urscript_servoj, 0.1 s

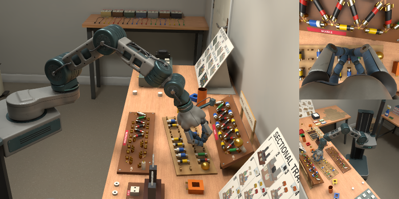R joints 22 53 48 79 -14 28 116, 439 -594 63, 32 -32 -89, -95 -4 -32, 8, tips 0 -10 153, 6 0 151, 0 16 156, -17 0 156. Torso joints 579. Base. Camera -587 -1161 794, 70 57 -44, 64 -77 1
servoj([0.3852, 0.9170, 0.8420, 1.3741, -0.2526, 0.4930, 2.0194])
rq_move(243)
set_thumb([0.000, -0.010, 0.153])
set_index([0.006, 0.000, 0.151])
set_middle([0.000, 0.016, 0.156])
set_ring([-0.017, 0.000, 0.156])
set_torso([0.579])
set_base([0.000, 0.000, 0.0000])

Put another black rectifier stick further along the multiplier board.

servoj([0.3464, 0.9617, 0.7407, 1.4456, -0.2345, 0.5220, 1.9717])
rq_move(255)
set_thumb([0.000, 0.005, 0.143])
set_index([-0.014, 0.000, 0.137])
set_middle([0.000, -0.014, 0.135])
set_ring([0.014, 0.000, 0.134])
set_base([0.000, 0.000, -0.0002])
